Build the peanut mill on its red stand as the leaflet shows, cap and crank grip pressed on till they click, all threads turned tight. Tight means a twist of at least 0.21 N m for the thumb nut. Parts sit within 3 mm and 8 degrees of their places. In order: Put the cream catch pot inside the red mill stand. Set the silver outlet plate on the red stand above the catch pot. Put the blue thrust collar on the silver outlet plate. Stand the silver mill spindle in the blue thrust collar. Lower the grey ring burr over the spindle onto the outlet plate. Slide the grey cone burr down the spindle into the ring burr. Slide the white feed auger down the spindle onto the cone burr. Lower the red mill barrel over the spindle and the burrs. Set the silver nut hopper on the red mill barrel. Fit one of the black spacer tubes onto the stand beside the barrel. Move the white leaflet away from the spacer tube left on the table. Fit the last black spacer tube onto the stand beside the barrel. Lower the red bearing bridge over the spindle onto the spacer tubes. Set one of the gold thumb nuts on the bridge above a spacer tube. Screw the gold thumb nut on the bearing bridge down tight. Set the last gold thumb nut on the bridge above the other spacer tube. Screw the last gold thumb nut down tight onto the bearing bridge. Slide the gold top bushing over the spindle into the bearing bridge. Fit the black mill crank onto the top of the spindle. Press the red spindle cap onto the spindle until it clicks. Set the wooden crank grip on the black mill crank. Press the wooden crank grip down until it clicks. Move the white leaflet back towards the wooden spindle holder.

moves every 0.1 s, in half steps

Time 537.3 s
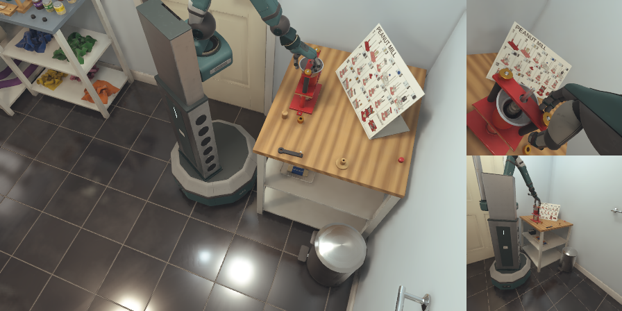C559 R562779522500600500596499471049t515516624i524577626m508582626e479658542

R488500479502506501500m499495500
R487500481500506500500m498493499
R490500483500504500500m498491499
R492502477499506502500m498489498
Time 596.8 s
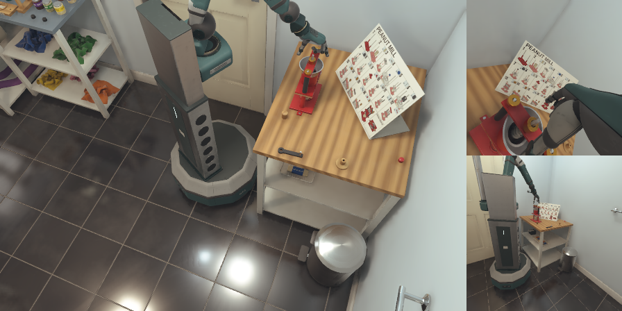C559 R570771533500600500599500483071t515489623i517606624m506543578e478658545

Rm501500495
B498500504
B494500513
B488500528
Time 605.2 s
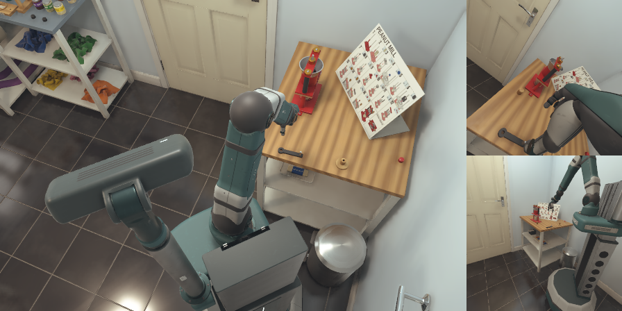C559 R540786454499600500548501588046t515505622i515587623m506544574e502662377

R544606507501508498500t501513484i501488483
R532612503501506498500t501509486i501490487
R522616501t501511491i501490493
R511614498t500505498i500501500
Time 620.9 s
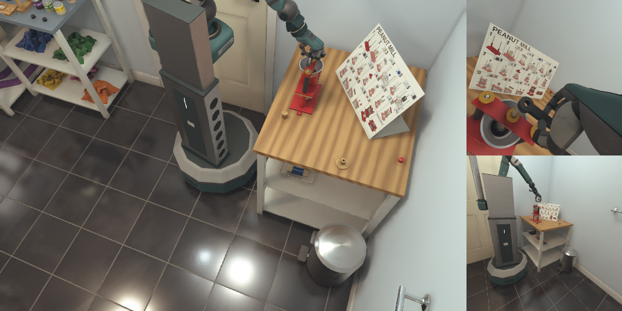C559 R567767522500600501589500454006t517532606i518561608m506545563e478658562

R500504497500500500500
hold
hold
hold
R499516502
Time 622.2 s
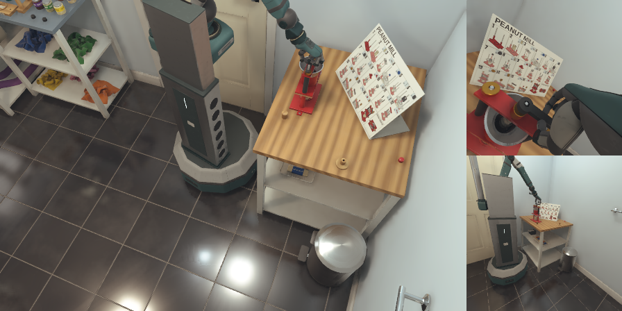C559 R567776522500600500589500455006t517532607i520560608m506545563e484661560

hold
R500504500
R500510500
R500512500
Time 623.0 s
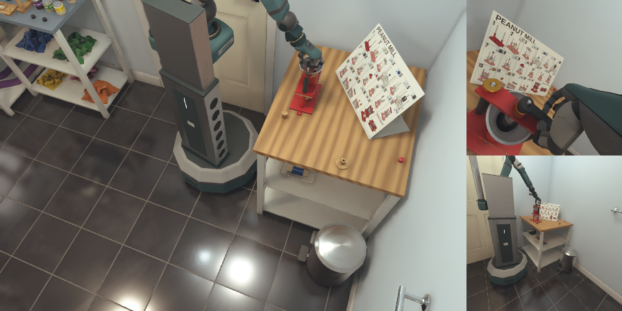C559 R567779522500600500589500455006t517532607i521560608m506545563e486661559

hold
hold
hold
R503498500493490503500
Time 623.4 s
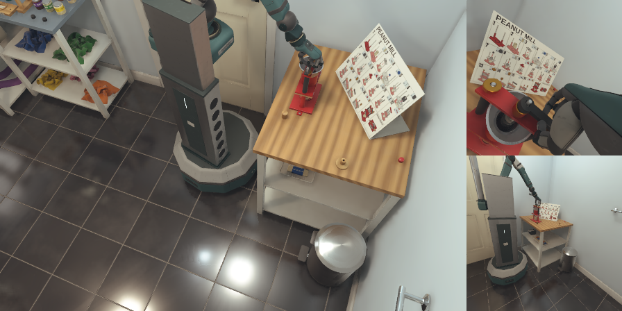C559 R567779522500600500589500455006t517532607i519560607m506545563e486661559

R508496499487478505500
R513494499483472507500
R513494499480470508500
R512494501478468507500
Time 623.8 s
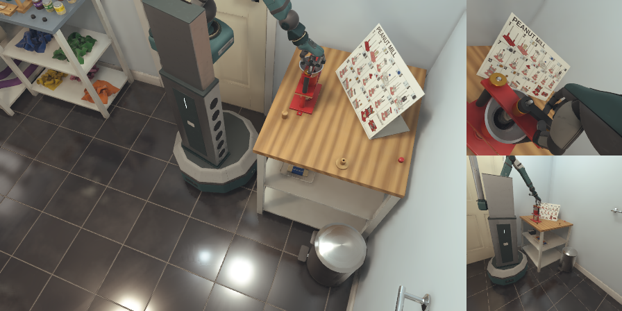C559 R568778522496599489596500471006t517532607i519560607m506545563e487662559

R513498502478468504500
R513498502476468503500
R512500504476468503500
R509500504477470501500
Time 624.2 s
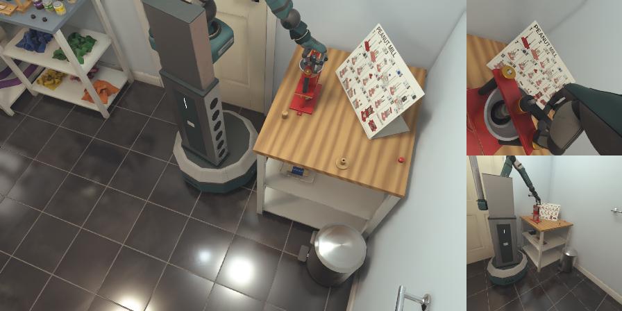C559 R571777521498596471600500494006t517531607i519560607m506545563e488662559

R509502504478474499500
R506506502486482500500
R503508502491490499500
R502506501
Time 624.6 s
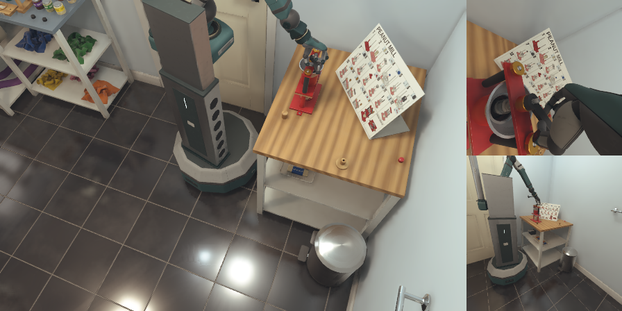C559 R573778521503592461600500507006t517531607i519560607m506545563e489662559

hold
Rt502510495i501490494
hold
Rt501508497i501492496
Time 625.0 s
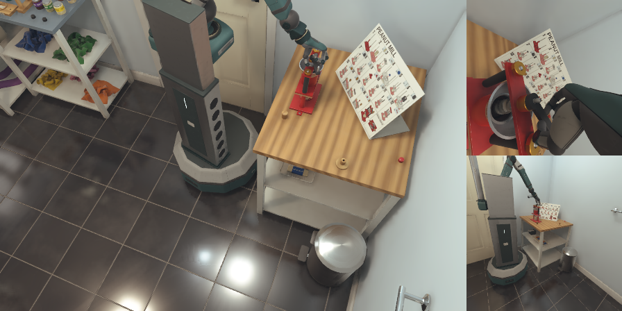C559 R573779522503592460600500508006t517531607i518560607m506545563e489662559

Rt500503499i501497499
Rt500499500i501501500
Rt500497500i500503500
Rt500495500i500505500
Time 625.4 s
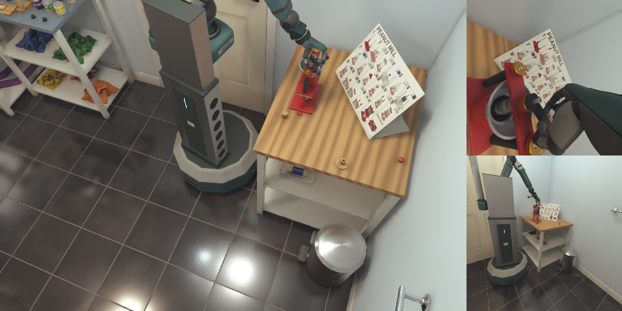C559 R573779522504592460600500508007t517531608i519561608m506545563e489662559

Rt500493501i499507500m500499505
Rt500497499i499505500m500498507
Rm500498507
R500498500i499501500m500500506
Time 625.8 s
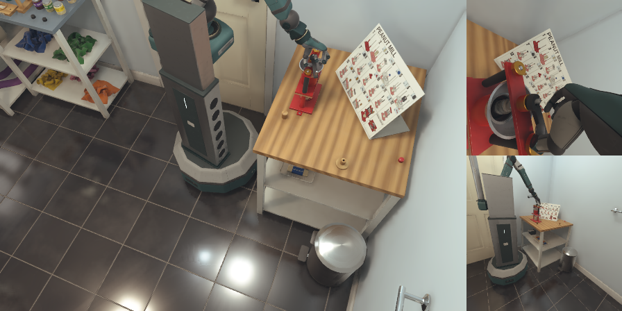C559 R573778522504592460600500508016t517525607i518568608m506543568e489662559

R500484500m500501504
R500468500m500501503
R498458499
R500460500m500500501
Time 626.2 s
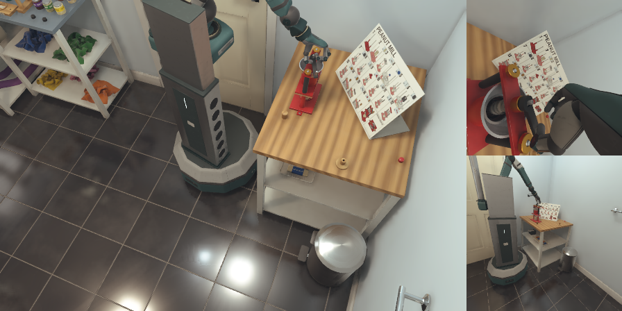C559 R573773521504592460600499508016t517525607i517568608m506543574e485661561

R500476500
hold
hold
hold
Rt500500501i500501502m500500501
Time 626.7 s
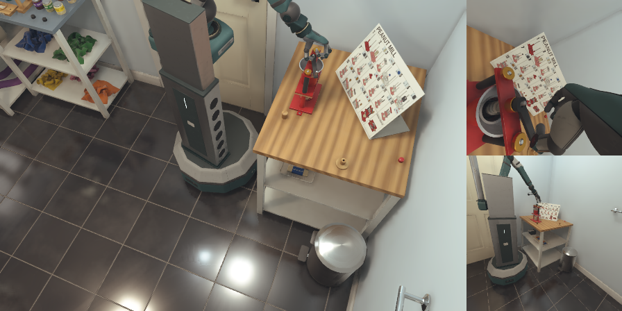C559 R573770521504592460600500508016t517525607i517568608m506543574e483660562

Rt501494509i500509511m499501512
Rt501481516i501523517m498514534
Rt500470515i504531513m499537546
Rt498470508i506523506m501557537
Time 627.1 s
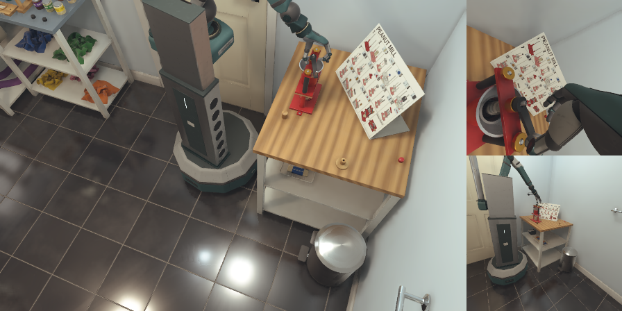C559 R573770521503592460600500508051t518508622i518591625m505555608e483660562

Rt499481501m502545517
Rt498492499i503506499m502527502
Rt499497499m501512499
Ri501503499m500507500
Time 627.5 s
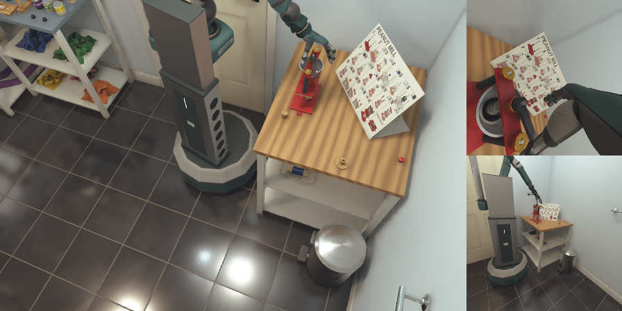C559 R573770521503592460600500508096t516489623i523605624m507604625e483660562

R500496500
R500482500502502501500
R501466498504504501500t500511501i500490501m500492500
R501458498510512500500t500516501i500485501m500488500
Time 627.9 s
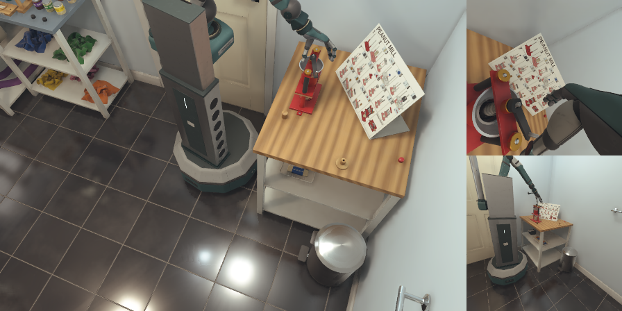C559 R573766521502593462600500506092t515494624i523600625m506602625e481659563

R500462497517518500500t500515501i500486501m500488500
R501472496520522499500t500512500i500489500m500488500
R502482497520522499500t500513500i500488500m500488500
R502490497517520500500t500513500i500489500m500488500
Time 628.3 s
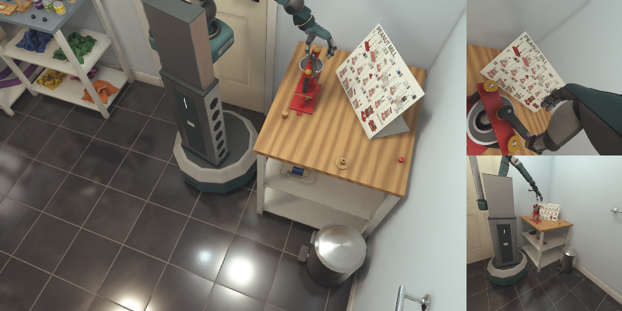C559 R573761521498597475600500490059t515511624i523583626m506586625e479658563

R501494498513516499500t500511500i500489500m500488500
R500496497507510500500t500503500i500495500m500490500
R498498499t500502500i500496500m500495500
Rt500499500m500499500
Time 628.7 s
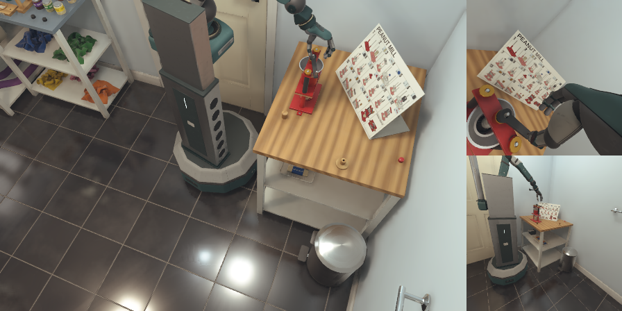C559 R573760521496598480599500484043t516517624i523575626m506576625e479659563

Rt500506499i500495499m500498499
Rt500501500i500499500m500499500
Rt500507499i500496499m500496499 B496500503
Rt500499500i500502500m500500501 B490500509
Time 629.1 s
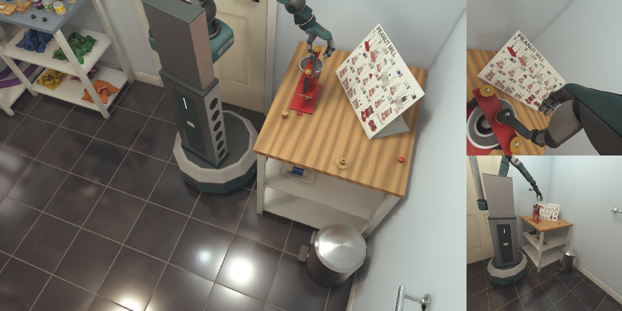C559 R573760521496598479599500485036t516522624i523572625m506573625e479659563

B483500516
B476500522
R500500500 B469499528
R500500500 B463499534
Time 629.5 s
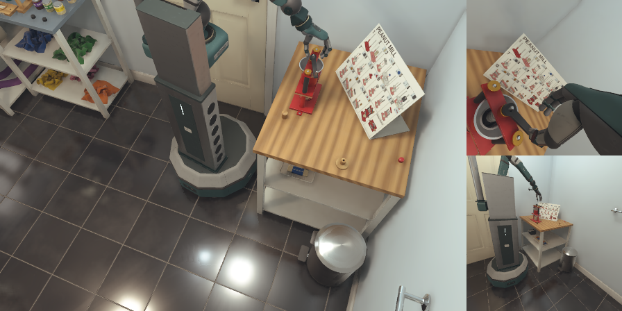C559 R569760521498598479600500492040t515520624i523574625m506575626e473659557

R500500500 B457498539
B451498544
B445498549
B441497552
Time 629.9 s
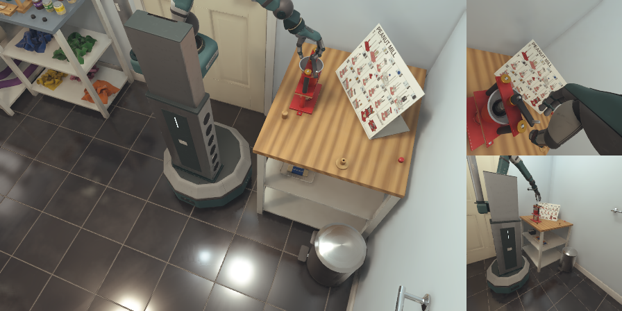C559 R562760520501598479600500504040t515519624i523574625m506575626e463659544

R500500500500500500500 B436497558
B433496561
B429496563
R500500500 B427495566
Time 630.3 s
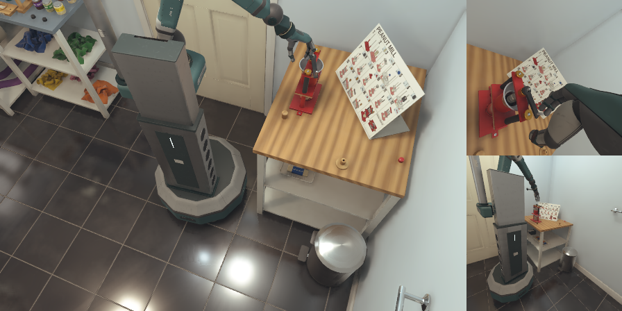C559 R553760517504598480597500522040t515519624i523574625m506575626e452659523

B425495566
B423495568
B422495568
R500500500 B423495570
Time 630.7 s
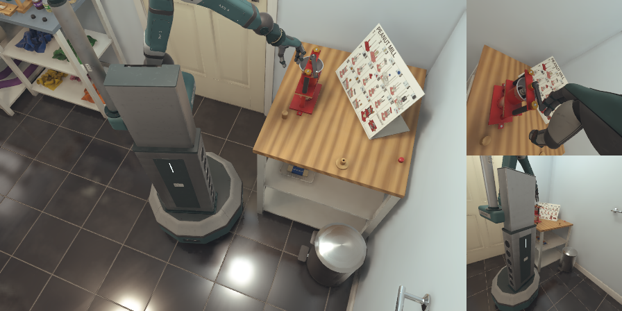C559 R543760511508598481591500541040t515519624i523574625m506575626e443659498

B424495568
B425495567
B426495566
B429495563
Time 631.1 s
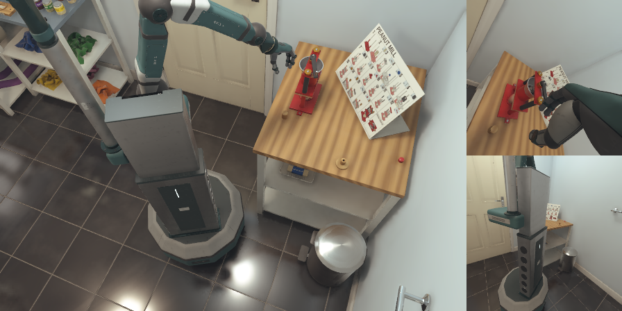C559 R535760504512598483581500558040t515519624i523574625m506575626e439658471

B432496560
B436496556
B440497553
B445497549
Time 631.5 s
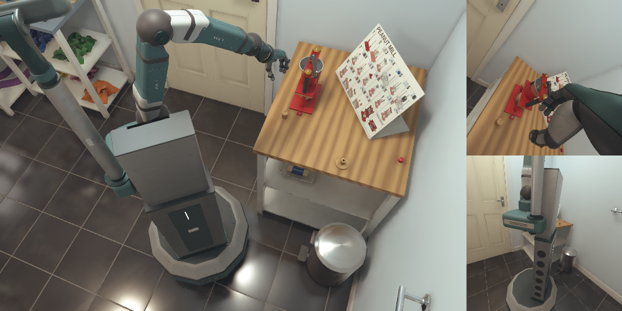C559 R530760496514598485571500570040t515519624i523574625m506575626e441658448

R502500501 B451497544
B456498539
B462498532
B468498527
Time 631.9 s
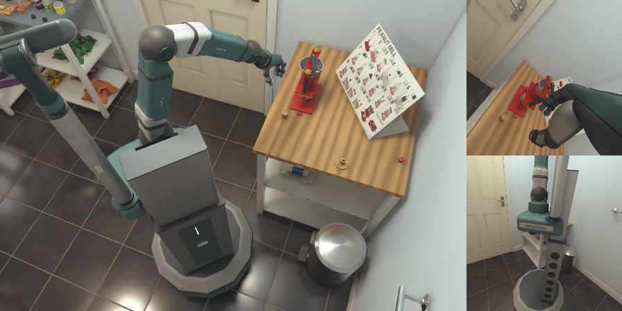C559 R527760491516598487562500578040t515519624i523574625m506575626e444659432

B475499521
R499500502 B482499513
R500500500 B489499508
B496499506
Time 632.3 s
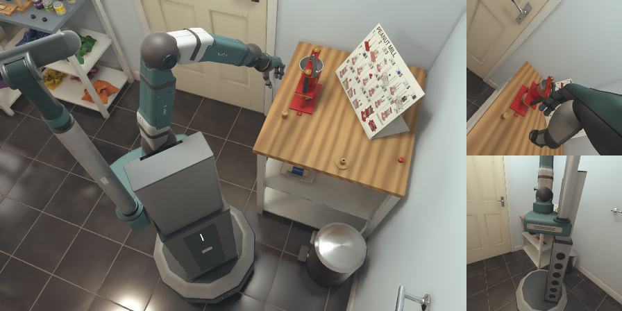C559 R527760488516598487560500580040t515519624i523574625m506575626e446658425

B500499513
B501499530
R499500502 B500499549
B500499562
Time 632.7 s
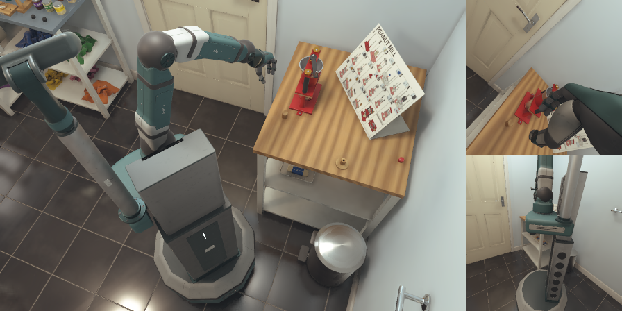C559 R518760497518598489552500585040t515519624i523574625m506575626e444658426

B500499568
R499500502 B500499566
B500499558
R500500500 B501499545
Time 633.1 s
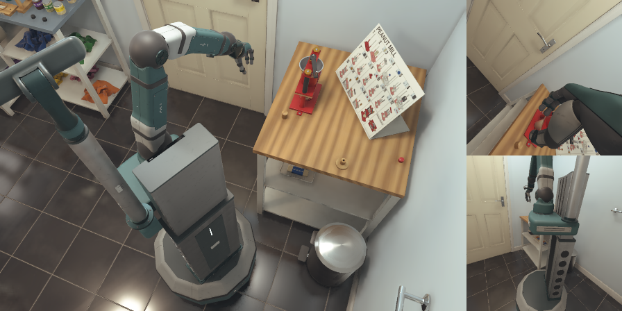C559 R499760510519598492536500593040t515519624i523574625m506575626e439658427

B501499527
R502500501
R503500500
hold
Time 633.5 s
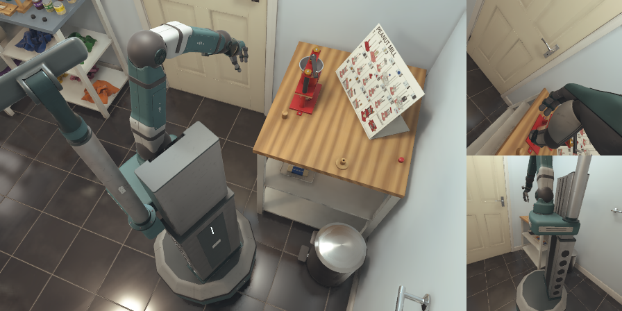C559 R496760512520598493533500594040t515519624i523574625m506575626e437659427

hold
hold
hold
B500500500
B495500500
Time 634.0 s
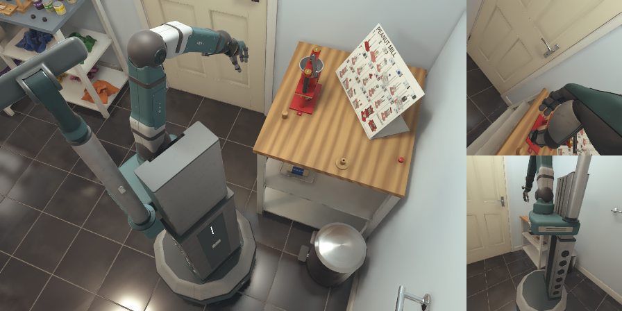C559 R496760512520598493533500594040t515519624i523574625m506575626e437659427

B484500500
B471500498
B460501491
B451501489
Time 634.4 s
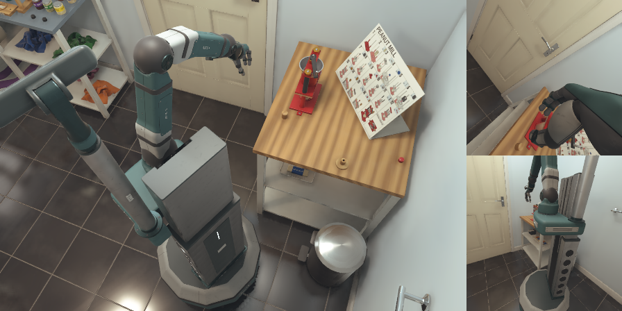C559 R501760505520598493532500595040t515519624i523574625m506575626e444659420

B442502491
B436502493
B432502494
B431502496
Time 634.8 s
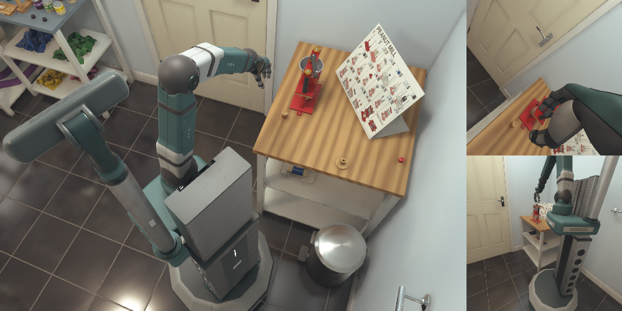C559 R520760487520598493533500594040t515519624i523574625m506575626e462659402

B432502497
B436502498
B442502500
B451502501
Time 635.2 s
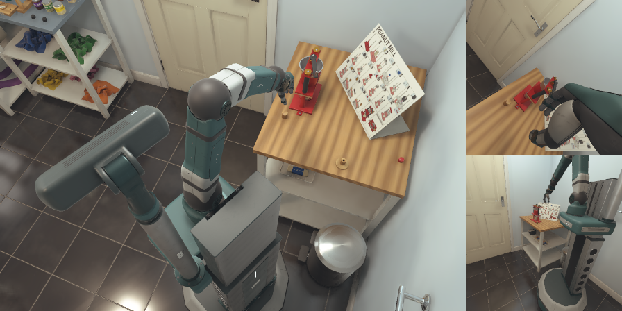C559 R539760467519598493534500594040t515519624i523574625m506575626e480659383

B460502502
B472501503
B484501504
B495501499
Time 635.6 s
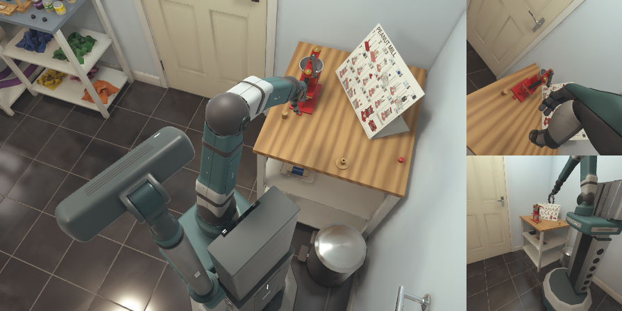C559 R548760458519598493533500594040t515519624i523574625m506575626e489659373

B500501484
B501501465
R504500498 B501501447
B500501436
